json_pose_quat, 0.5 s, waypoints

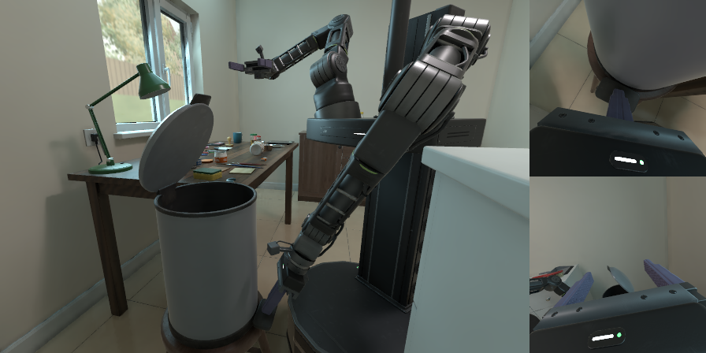R 321 -361 1172, 80 59 -7, 59 -81 -1, 110. L 470 53 491, 41 -24 -88, -51 -86 0, 0. Camera 741 513 987, -48 -84 -25, -87 50 0
{"right": {"position": [0.321, -0.361, 1.172], "rotation": [0.217, -0.696, -0.224, -0.647], "gripper": 0.110}, "left": {"position": [0.470, 0.053, 0.491], "rotation": [0.063, 0.936, -0.254, 0.235], "gripper": 0.000}}

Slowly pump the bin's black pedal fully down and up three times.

{"left": {"position": [0.471, 0.054, 0.506]}}
